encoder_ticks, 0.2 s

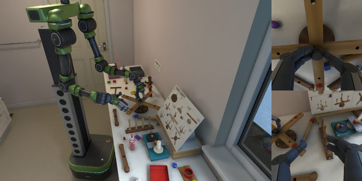R joints 24 -19 112 60 -86 34, 469 -222 211, 75 16 -64, 21 -98 0, 49, tips 0 -34 146, 12 32 146, -12 32 146. L joints -19 9 80 14 -52 158, 555 38 111, 0 0 -100, 81 -59 0, 24, tips 0 23 145, 12 -17 147, -12 -19 147. Torso joints 837. Base. Camera 665 -1276 996, -10 85 -51, 99 10 -2
2323,1831,3328,2733,1065,2440,49,0,-34,146,12,32,146,-12,32,146,1836,2153,2963,2210,1461,3841,24,0,23,145,12,-17,147,-12,-19,147,837,0,0,2048

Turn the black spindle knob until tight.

2323,1832,3327,2733,1065,2440,49,0,-34,146,12,32,146,-12,32,146,1875,2186,2919,2412,1335,3468,20,0,19,144,12,-16,146,-12,-16,146,837,0,0,2048
